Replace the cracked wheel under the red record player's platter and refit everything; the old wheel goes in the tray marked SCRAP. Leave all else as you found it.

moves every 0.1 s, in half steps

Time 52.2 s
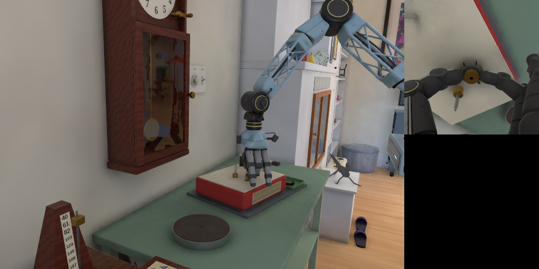C511 R550591536500600500507500400028t500473657i530605672m500525661r470608669e627441563

R500500500502604499500i500514490r500514490
R501500502502604499500t500500501i500513490r500510492
R500498500502606499500r500506495
R500500500502606499500i500507494m500499500r500503497
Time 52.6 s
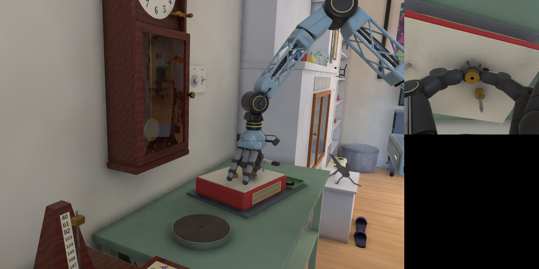C511 R550591536500600500437500422029t500473658i530622660m500525661r470623659e625437552

R500498500500598500500t500504500i500503497m500495499r500502498
R500500500501586502500t500505500m500494500
R501500502503558501500
R502500499502524499500t500504500m500500499
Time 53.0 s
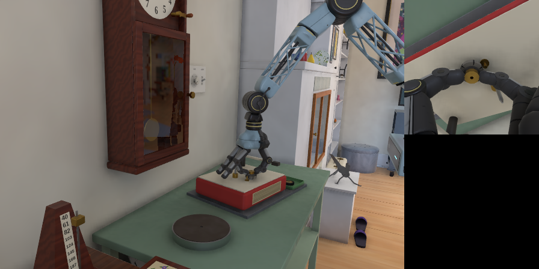C511 R550591536500600500404500472021t500477658i530625657m500521661r470622660e624435543

Rt500499499m500497498
Rt500501498i500495504m500493497r500500499
R500500500500478500500t500503497i500493506m500489495r500496503
R501500502500446500500i500493506r500493506
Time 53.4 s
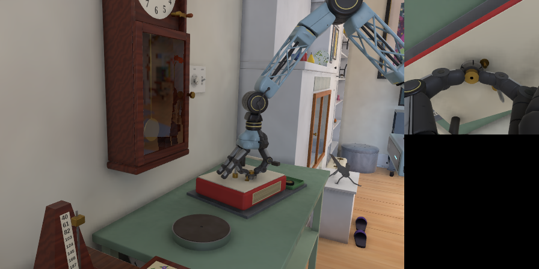C511 R550591536500600500405500469020t500477657i530621660m500520660r470618663e624435543

R503498501498418501500t500505498i500492506m500490496r500494505
R503498501498402501500i500492506r500495503
R503498501498394501500i500492506r500496503
R502500499498390501500i500492505r500497502
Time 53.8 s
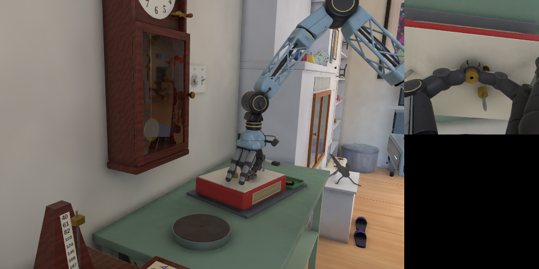C511 R550591536500600500443500418019t500478657i530612667m500520660r470608670e625437553

R502498499500392500500i500492505
R503498501500394500500i500492505
R502500499498396501500i500492505
R500500500498396501500i500492504r500499501
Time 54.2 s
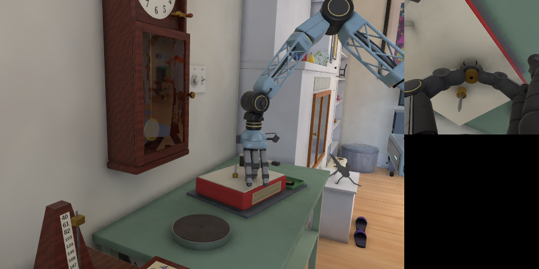C511 R550591536500600500514500401018t500478657i530603673m500519660r470608670e627441564

R501498502498398501500
R500498500500408500500
R501498502500424500500t500503499m500493497r500500499
R500498500500454500500t500501499i500501500m500498499r500502499
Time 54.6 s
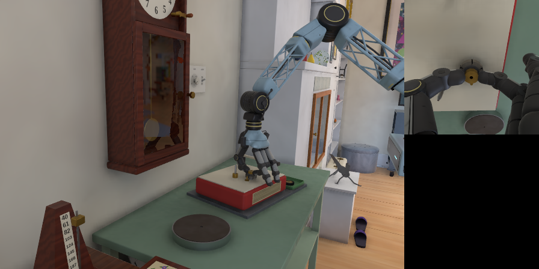C511 R550591536500600500572500430018t500478657i530597675m500519660r470606672e628446574

Rt500499500i500502499m500501500
hold
Rt500499500m500501500
Rt500499500
Rt500496500m500503500
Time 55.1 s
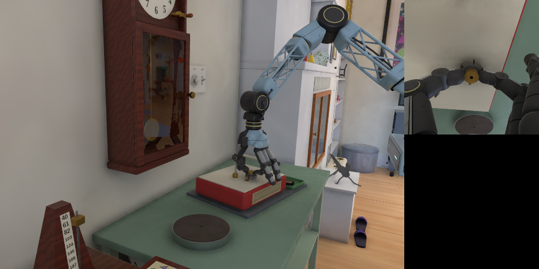C511 R550591536500600500577500436022t500476657i530599675m500521661r470606672e628447575

Rt500496500m500504499
Rt500497500i500502499r500503498
Rt500499500i500513492r500510492
R500500500500516500500i500516490r500510493
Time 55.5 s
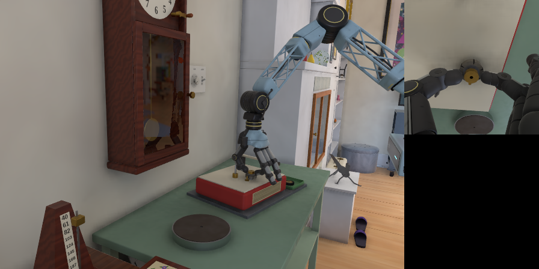C511 R550591536500600500576500435029t500473657i530605671m500525660r470609670e628447575

R500500500500548500500i500516490r500508494
R502500499500576500500t500500501i500512491r500513489
R502500499500592500500i500510492r500510492
R501500502500600500500i500507494r500509493
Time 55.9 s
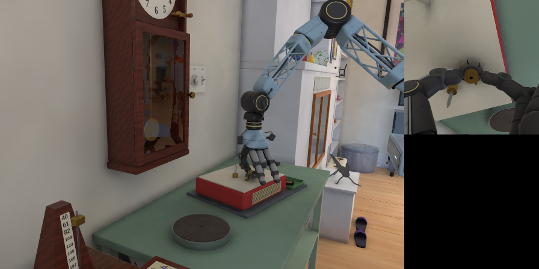C511 R550591536500600500531500405029t500473658i530621660m500525660r470622659e627443568

R501500502502602499500i500505496
R500500500502602499500
R500500500502604499500r500501499
R501500502502606499500
